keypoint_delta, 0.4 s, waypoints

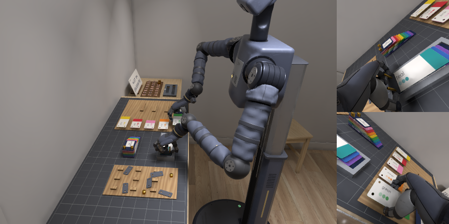R 59 743 1308, 0 100 0, -100 0 7, 55, tips 15 11 125, 24 80 126, 7 81 125, -10 41 60, -21 40 54. L -8 757 995, 0 100 0, 100 0 -9, 33, tips 15 -14 109, 15 -79 109, 6 -44 68, -10 -41 61, -21 -40 55. Base. Camera 802, 0 47 88, 100 0 0

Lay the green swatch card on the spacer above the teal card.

R500500500485500501515500499t500505500i499498500m500498500r500500500l500500500 L500501500504500500495500501t499504505i500498505m500500500r500500501l500500501 B500500500
